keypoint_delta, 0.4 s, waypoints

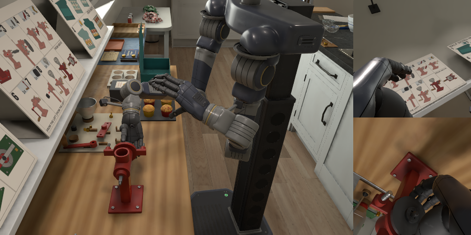R -158 616 763, 4 1 -100, 4 100 1, 66, tips 15 7 124, 21 88 126, 4 88 126, -12 81 122, -27 82 109. L -23 400 730, -79 40 47, 37 92 -15, 96, tips 15 12 123, 21 -106 124, 4 -106 125, -13 -107 122, -28 -104 102. Base. Camera 781, 1 54 84, 100 -2 0

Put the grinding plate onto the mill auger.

R500500509499479500501520501t500489500i500509500m500509500r500514500l500514498 L500500500500500500500500500 B500500500
